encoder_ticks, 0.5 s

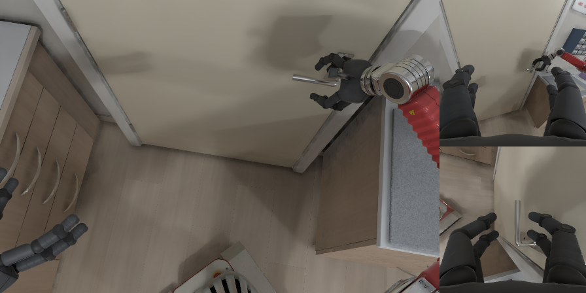R joints -20 53 30 109 -114 70 -142, 429 -541 1076, 56 11 -82, 66 -66 36, 54, tips 18 -35 147, 18 35 147, -18 35 147, -18 -35 147. L joints 31 48 -22 128 -87 45 -102, 461 84 1331, 38 -91 -16, -90 -40 15, 126, tips 18 74 147, 18 -74 147, -18 -74 147, -18 74 147. Torso joints 631. Camera 222 -80 1915, 25 -18 -95, -58 -81 1
1818,2655,2387,3291,748,2849,436,54,18,-35,147,18,35,147,-18,35,147,-18,-35,147,2400,2596,1801,3500,1053,2560,892,126,18,74,147,18,-74,147,-18,-74,147,-18,74,147,631

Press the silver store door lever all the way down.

1862,2654,2334,3249,735,2830,423,39,18,-26,147,18,27,147,-18,27,147,-18,-27,147,2399,2596,1801,3499,1053,2560,891,126,18,74,147,18,-74,147,-18,-74,147,-18,74,147,632
